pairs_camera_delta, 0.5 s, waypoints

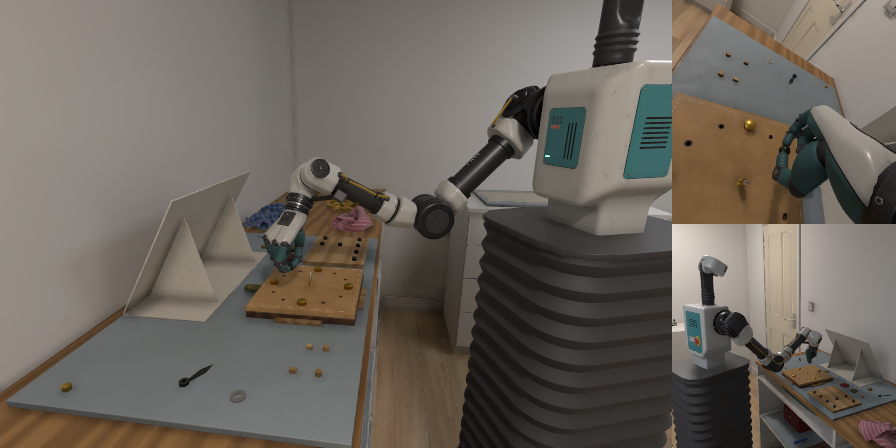R -106 109 847, 0 96 28, -49 24 -84, 3, tips 18 33 106, 18 59 108, 7 45 63, -10 43 56, -22 42 51. Base. Camera 434, 0 -96 -28

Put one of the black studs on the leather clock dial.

position x=-15 y=+42 z=-27 rotation rx=+0.0 ry=+0.0 rz=+0.4 grip=-3 thumb thumb_x=+0 thumb_y=+5 thumb_z=-2 index index_x=+1 index_y=-5 index_z=-3 middle middle_x=+0 middle_y=+0 middle_z=+0 ring ring_x=+0 ring_y=-1 ring_z=+0 little little_x=+1 little_y=-1 little_z=+1 | base forward=+0 left=+0 turn_left=+0.0
